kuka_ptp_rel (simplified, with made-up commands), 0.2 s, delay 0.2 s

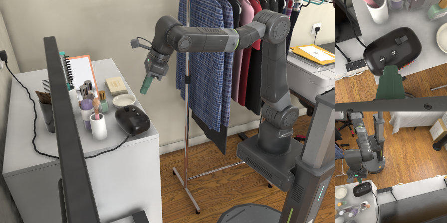R joints -84 27 52 -8 77 -161, 216 588 157, 18 38 -91, 91 -42 0, 0. Torso joints 530. Camera -579 1009 643, 71 -46 -54, -56 -83 -2

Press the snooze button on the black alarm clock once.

PTP_REL {A1 0.50, A2 1.84, A3 -0.11, A4 0.14, A5 -1.80, A6 -0.26}
GRIP(0.5)
